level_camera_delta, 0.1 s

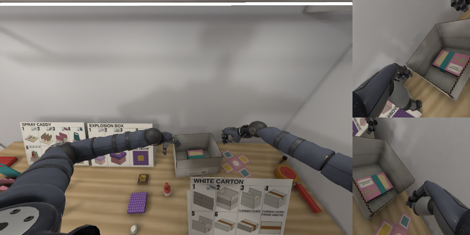R 294 559 455, 0 100 0, -49 0 87, 0, tips 12 51 121, 21 47 124, 4 54 125, -13 51 121, -27 53 109. L -49 559 422, 0 100 0, -32 0 -95, 70, tips 15 -4 125, 21 -87 125, 4 -92 125, -13 -92 122, -27 -85 110. Base. Camera 1568, 0 63 78, 100 0 0

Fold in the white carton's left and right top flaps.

R500500500t508528482i498483490m501490495r500500500l500500500 L500500501500500500492t500496500i500505500m500505500r500505500l500503499 B500500500
